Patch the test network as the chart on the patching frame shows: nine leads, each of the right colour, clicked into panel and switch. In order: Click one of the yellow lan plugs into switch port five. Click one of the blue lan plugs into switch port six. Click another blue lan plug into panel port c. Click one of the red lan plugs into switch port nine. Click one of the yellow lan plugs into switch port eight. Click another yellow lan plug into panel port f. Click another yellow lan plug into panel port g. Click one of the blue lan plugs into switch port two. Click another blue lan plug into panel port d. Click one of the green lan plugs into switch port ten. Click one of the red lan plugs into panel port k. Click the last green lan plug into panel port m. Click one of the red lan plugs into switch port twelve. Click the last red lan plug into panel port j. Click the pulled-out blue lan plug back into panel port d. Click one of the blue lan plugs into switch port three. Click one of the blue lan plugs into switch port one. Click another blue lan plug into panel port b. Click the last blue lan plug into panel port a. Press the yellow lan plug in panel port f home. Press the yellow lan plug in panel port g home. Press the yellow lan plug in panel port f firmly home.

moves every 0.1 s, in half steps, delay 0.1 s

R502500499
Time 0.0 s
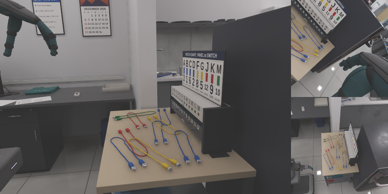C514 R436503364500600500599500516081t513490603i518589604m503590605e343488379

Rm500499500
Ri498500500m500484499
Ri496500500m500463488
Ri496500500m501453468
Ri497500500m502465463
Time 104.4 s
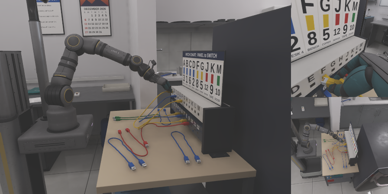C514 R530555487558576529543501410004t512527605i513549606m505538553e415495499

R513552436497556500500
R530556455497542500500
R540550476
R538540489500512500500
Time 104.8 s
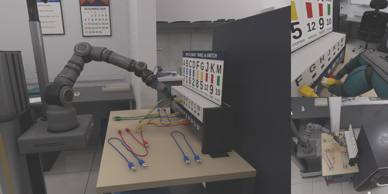C514 R533562478564576510515500401004t512527605i513549606m505538553e421504510

R525526495
R513514497
hold
hold
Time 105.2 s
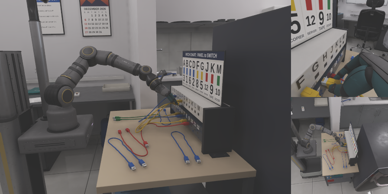C514 R537566477564576508512500401004t512527605i513549606m505538553e428509512

hold
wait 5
R502500496502500499500
R503500497502502493500
R505500496505502488500
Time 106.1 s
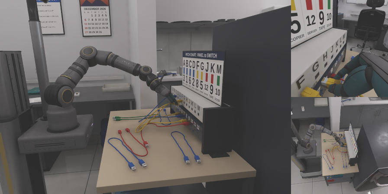C514 R537567476565576508512501401004t512527605i513549606m505538553e428510512

R506498498507502483500
R507498496510500481500
R506498495510500481500
R506500495510500484500
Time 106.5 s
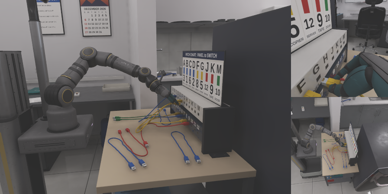C514 R538566476572569511511504401004t512527605i513549606m505538553e427511514

R509500498
R510500499503500495500
R513500500
R513500500
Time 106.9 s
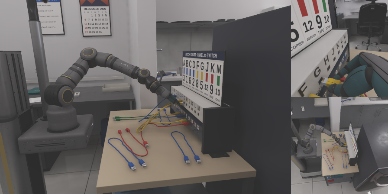C514 R539566476575565512511506401004t512527605i513549606m505538553e427511514

R510500499503502500500
R508500501506504500500t503515495
R510500502506506500500
R511500501507506502500
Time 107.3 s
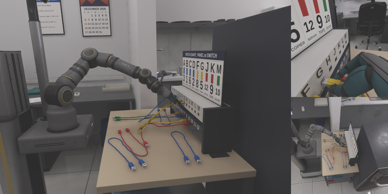C514 R540566476575565513510507401004t512527604i513549606m505538553e428512514

R511500501506506500500
R511500501506504500500
R511502501506504500500
R508500501
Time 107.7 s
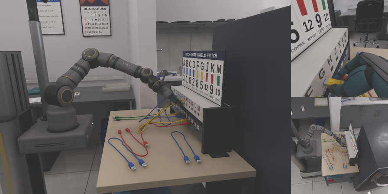C514 R542566477575565512507510401004t511527604i513549606m505538553e430512513

R508500501
hold
hold
R502500499
hold
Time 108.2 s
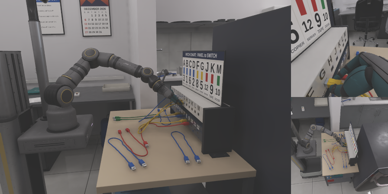C514 R542566477575565512506512401004t511527604i513549606m505538553e430512513

Rt506515495
hold
hold
R504500499
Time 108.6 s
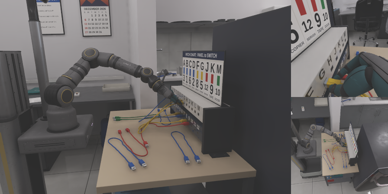C514 R542566477575565512506512401004t512527605i513549606m505538553e430512513

Rt505517494i503484493
R504500502500504500500t506527488i506474486m500499501
R504500502503508500500t508538478i509464476
R505500503504512502500
R508500503507514502500t508538477i509464475m500500499
R511500504507512502500
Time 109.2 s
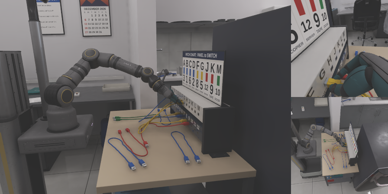C514 R542566477575565510503512401002t512528604i513548605m505537554e430513513

R514500504507512502500
R517500504507508502500
R518500506507508502500
R520500504508506501500
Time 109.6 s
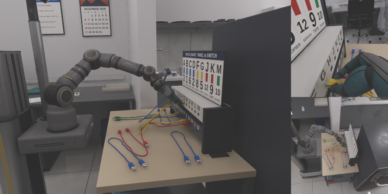C514 R542566477575566508496516401001t510529604i513549605m505538553e432514513

R521502506508506501500
R522504507507504499500t512535479
R521504506506504500500
R518502506506504500500
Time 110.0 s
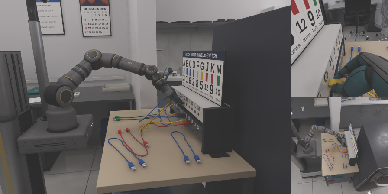C514 R544566477575566507492520402001t508530603i513549606m505538553e434514512

hold
Rt510535479
hold
hold
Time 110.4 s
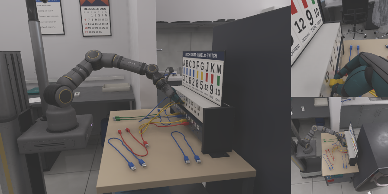C514 R544566477575566507490522403000t507531603i513550606m505538553e435514511

hold
R508504503t511531484i508465478
R503504503t505515495i503482493
Rt501500500i500501500
